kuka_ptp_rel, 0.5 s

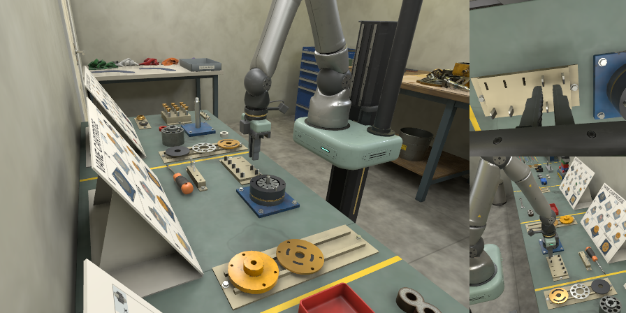R joints -8 22 4 134 -4 25 19, 392 73 68, 0 0 -100, 6 100 0, 13. Torso joints 516. Base. Camera 816 794 447, -40 -81 -42, -90 44 2

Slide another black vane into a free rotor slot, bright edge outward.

PTP_REL {A1 0.94, A2 4.57, A3 -0.29, A4 0.59, A5 -0.98, A6 -5.23, A7 -2.31}
